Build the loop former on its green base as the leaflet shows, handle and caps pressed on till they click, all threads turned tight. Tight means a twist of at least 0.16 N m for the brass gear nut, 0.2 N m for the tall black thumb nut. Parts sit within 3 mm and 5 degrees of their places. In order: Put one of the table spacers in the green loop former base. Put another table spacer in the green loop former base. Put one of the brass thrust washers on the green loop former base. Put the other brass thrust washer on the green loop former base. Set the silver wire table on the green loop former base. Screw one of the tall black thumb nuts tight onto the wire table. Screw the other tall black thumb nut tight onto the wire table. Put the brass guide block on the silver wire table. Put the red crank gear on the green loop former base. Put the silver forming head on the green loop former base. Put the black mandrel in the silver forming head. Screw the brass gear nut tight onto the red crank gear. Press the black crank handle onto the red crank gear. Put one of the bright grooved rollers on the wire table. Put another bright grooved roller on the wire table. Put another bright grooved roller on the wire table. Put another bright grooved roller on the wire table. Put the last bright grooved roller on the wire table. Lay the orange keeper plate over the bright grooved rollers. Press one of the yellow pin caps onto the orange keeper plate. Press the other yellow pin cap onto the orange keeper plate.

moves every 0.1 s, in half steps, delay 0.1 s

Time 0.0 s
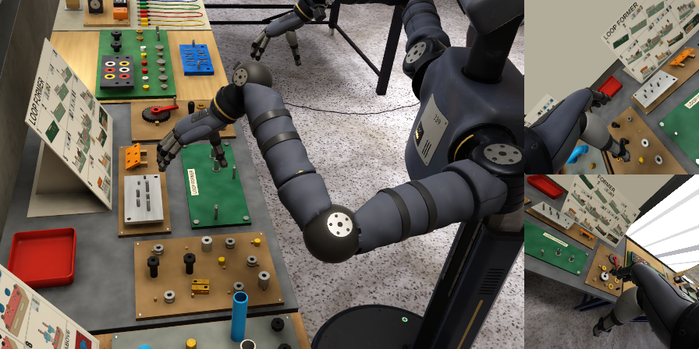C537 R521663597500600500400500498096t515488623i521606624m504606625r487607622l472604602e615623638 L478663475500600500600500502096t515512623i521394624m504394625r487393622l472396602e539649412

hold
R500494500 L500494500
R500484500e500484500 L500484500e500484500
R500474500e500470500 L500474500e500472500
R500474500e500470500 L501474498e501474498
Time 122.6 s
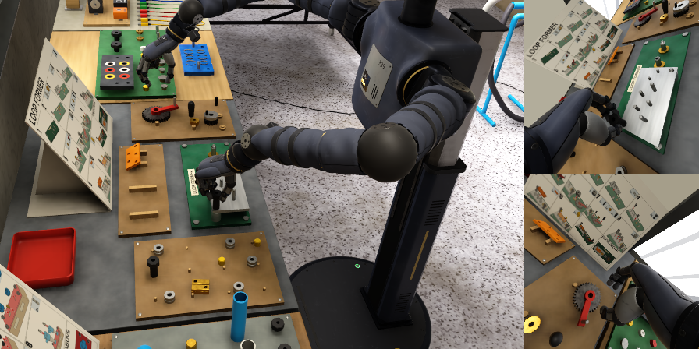C537 R436693614500600500407500463041t515518624i524575625m506575625r490540566l479539560e523632670 L488702497500600500588500452014t518469624i526437626m506442624r489457556l478458551e558620431

L503500508501544498500
L503500508500536500500
hold
hold
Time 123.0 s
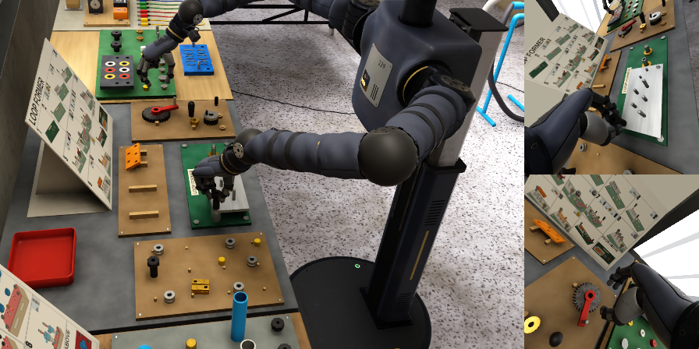C537 R436693614500600500407500463041t515518624i524575625m506575625r490540566l479539560e523632670 L488702497500600500576500435014t518469624i526437626m505443624r489457556l478458551e559621430

hold
Lt498474490i496517494m500507497
Lt497490497i498506498m500502499
Lt500501500i500499500m500499500
Lt499502500i500498500m500498500
L504500506501502498500t499503500i501497500m500496500
Lt499503500i500496500m500496500
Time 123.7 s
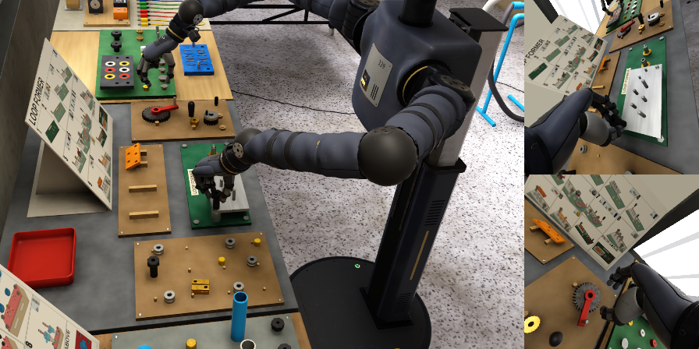C537 R436694614500600500407500463041t515518624i524575625m506575625r490540566l479539560e523632670 L488702497499600500576500435019t519472624i526435626m504440625r489457556l478458551e559621430

Lt498509500i499491500m501487500r500502504l501501504
R501500498 Lt498508500i498493500m501485501r500501504l500501503
Lt498505500m502490501r500502507l501502506
L501500498t498501500m501498501r500500504l500501503
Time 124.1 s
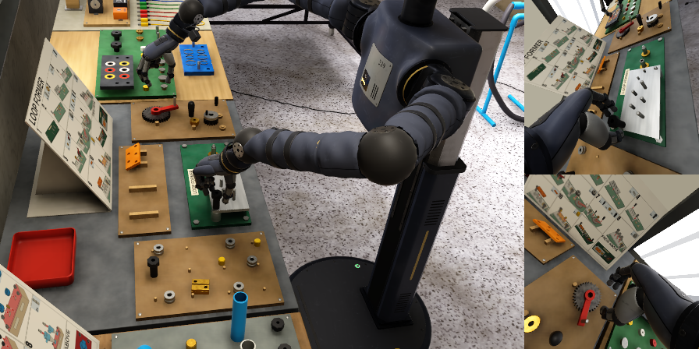C537 R437694614500600500407500463041t515518624i524575625m506575625r490540566l479539560e523632670 L488702498500600500575500434038t517480624i525427626m505426625r490458559l478459554e559622430

Lm501501500r500500504l500500503
Lr500500502l500500502
L500496500500498500500r500500502l501501502
L498480495l501501502
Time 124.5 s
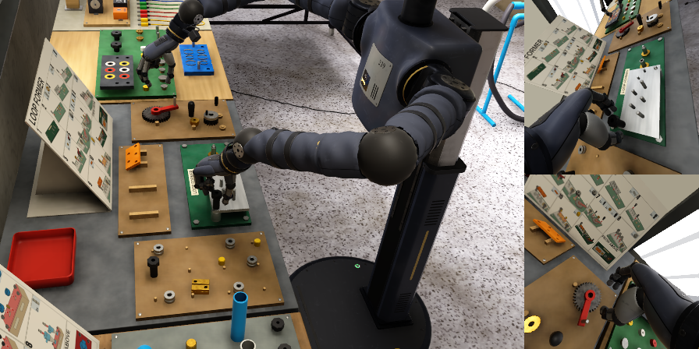C537 R437694614500600500407500463041t515518624i524575625m506575625r490540566l479539560e523632670 L488702498500600500575500434039t515480624i524426626m507426625r490459564l478460558e559622430

R499498502 L490466487500496500500r500500501
L474470459500486500500r500501501
L459484433500476500500
L449494415500472500500
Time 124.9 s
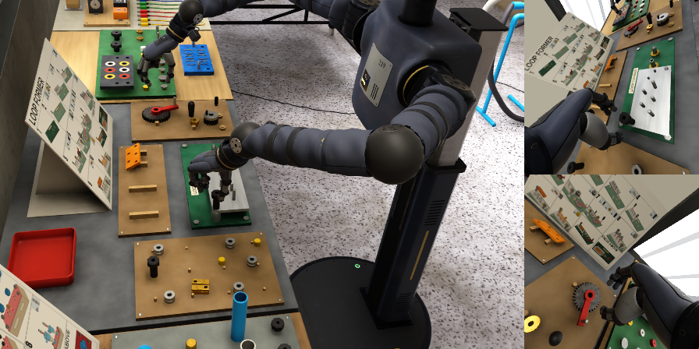C537 R437693614500600500407500463041t515518624i524575625m506575625r490540566l479539560e523632670 L485696492500600500580500440039t515480624i524426626m507426625r490459565l479461559e561620429

L445498409500470500500
L444500407500468500500
L444500408500468500500e491500505
L445502411498468499500
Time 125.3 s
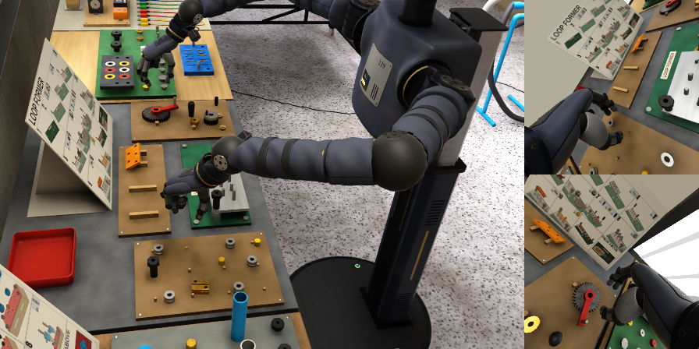C537 R436693614500600500407500463041t515518624i524575625m506575625r490540566l479539560e523632670 L473696473501600501591500460039t515480624i524426626m507426625r490460566l479461560e562622428

L446504412497470501500
L453514421499474502500
L461524433499478502500
L473532456499484502500
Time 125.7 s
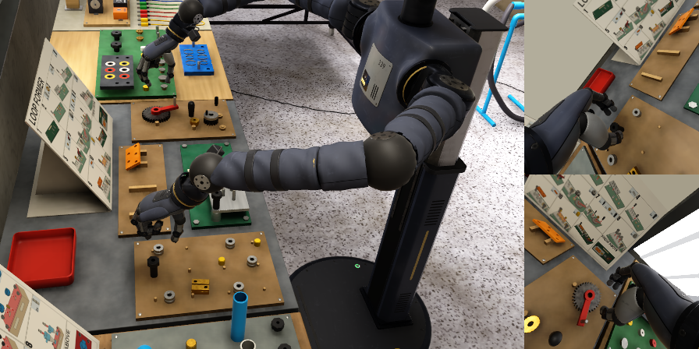C537 R436693614500600500407500463041t515518624i524575625m506575625r490540566l479539560e523632670 L462698455500600501598500479039t515480624i524426626m507426625r490460566l479461560e559624430

L484532476499492502500
L495520491498496499500
hold
L500498500499500502500
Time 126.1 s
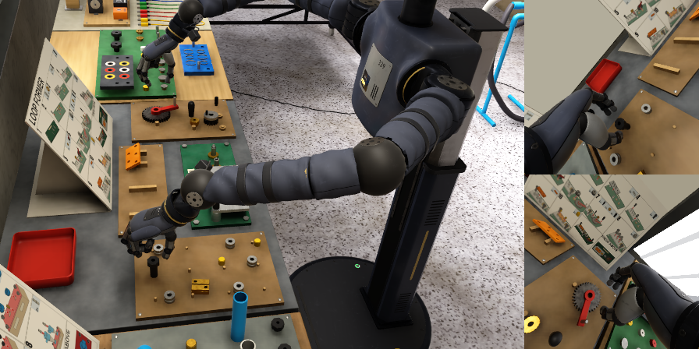C537 R436693614500600500407500463041t515518624i524575625m506575625r490540566l479539560e523632670 L459703450501600500599499485039t515480624i524426626m507426625r490460566l479461560e556628431

hold
hold
L500510500
L502518501
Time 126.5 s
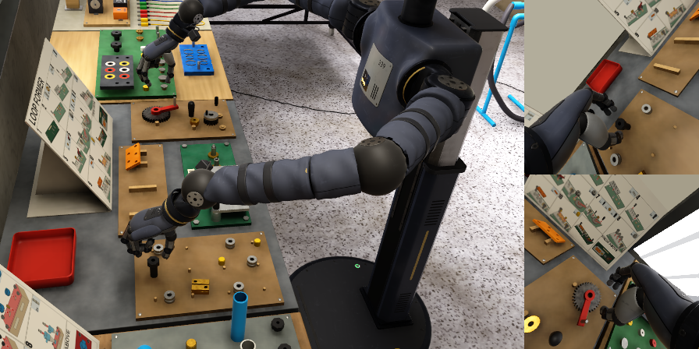C537 R436693614500600500407500463041t515518624i524575625m506575625r490540566l479539560e523632670 L459703450500600500599500485039t515480624i524426626m507426625r490460566l479461560e556628431

L501524503e491504505
L502524501
L500520500
L500518500
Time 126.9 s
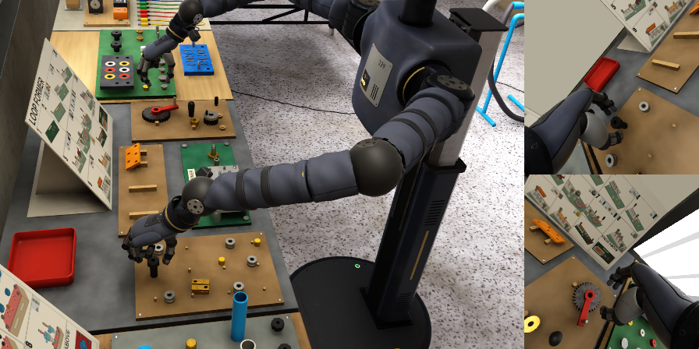C537 R436693614500600500407500463041t515518624i524575625m506575625r490540566l479539560e523632670 L459708450500600500599500485039t515480624i524426626m507426625r490460566l479461560e555629432

hold
L500502500
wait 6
Lt500495500i499507500m500505500
hold
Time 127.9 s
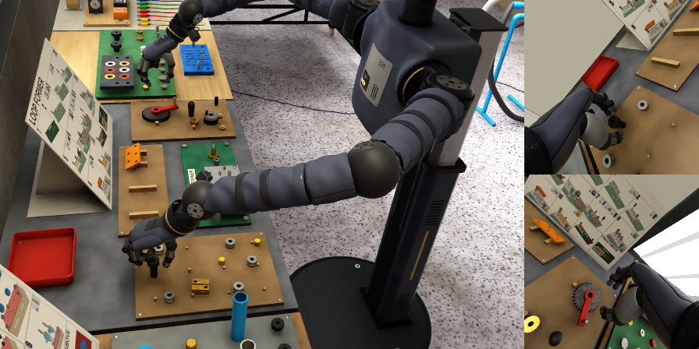C537 R436693614500600500407500463041t515518624i524575625m506575625r490540566l479539560e523632670 L459710450500600500599500485039t515480624i524426626m507426625r490460566l479461560e555630432

Lt500495500i500507500m500505500
Lt500495500i500507500m500505500
Lt500496500i500507500m500505500
Lt500496500i500507499m500505500
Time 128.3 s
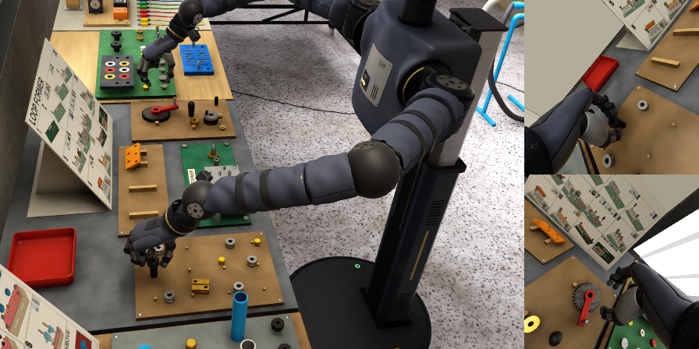C537 R436693614500600500407500463041t515518624i524575625m506575625r490540566l479539560e523632670 L459710450500600500599500485025t515474625i524435626m507432625r490460566l479461560e555630432

Lt500498500i500505499m500505500
Lt500500499i500502499m500505500
Lt500498500m500501500
Lt501489497i499505498m500503498l500500499
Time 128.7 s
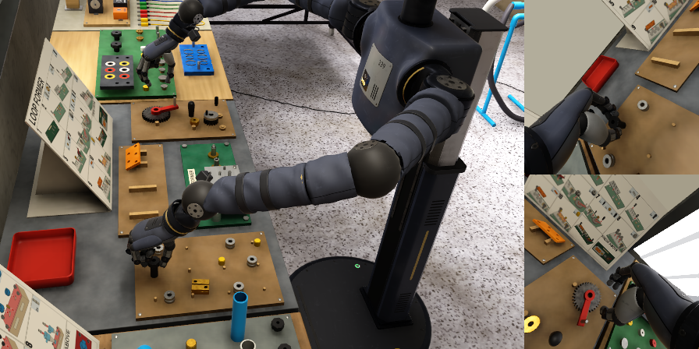C537 R436693614500600500407500463041t515518624i524575625m506575625r490540566l479539560e523632670 L459710450500600500599500485020t515474625i524439626m507438626r490460566l479461560e555630432

Lt502481495i498508498m499506497r500500497l501500497
hold
L503488499i498509497r500500497l501499497
L502468501t501485496m500507497r500500497l501499497
